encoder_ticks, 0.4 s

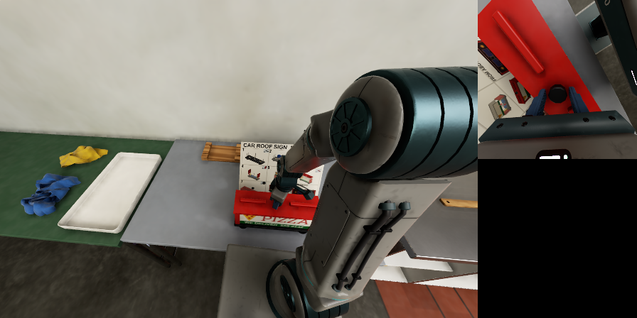R joints -19 8 -13 144 3 28 121, 345 33 178, 0 0 -100, -88 47 0, 45. Torso joints 591. Base. Camera 3 159 782, 68 8 -73, 11 -99 0
1831,2139,1902,3688,2086,2369,3430,45,591,0,0,2048

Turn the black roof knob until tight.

1915,2139,1991,3686,2056,2371,2842,45,591,0,0,2048
